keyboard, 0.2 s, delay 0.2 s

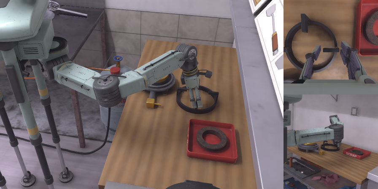R 264 846 1017, 31 95 -6, -19 0 -98, 60. Base. Camera 912, 1 63 78, 100 -2 0

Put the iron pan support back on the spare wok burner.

> d1 f1
